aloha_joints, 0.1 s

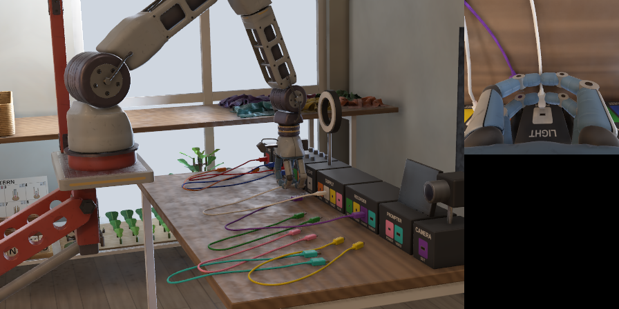R joints -13 50 108 0 22 -76, 781 123 23, 0 0 -100, 1 100 0, 0, tips 18 -8 129, 18 6 128, -18 12 131, -18 -12 131. Torso joints 446. Base. Camera 85 -1744 527, 27 94 -20, 96 -28 -3
[-0.233, 0.874, 1.880, 0.000, 0.385, -1.332, 0.00, 0.018, -0.008, 0.129, 0.018, 0.006, 0.128, -0.018, 0.012, 0.131, -0.018, -0.012, 0.131, 0.446, 0.000, 0.000, 0.000]

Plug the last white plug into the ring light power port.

[-0.233, 0.874, 1.874, 0.000, 0.389, -1.330, 0.00, 0.018, 0.012, 0.113, 0.018, -0.022, 0.103, -0.018, -0.022, 0.101, -0.018, 0.023, 0.101, 0.446, 0.000, 0.000, 0.000]
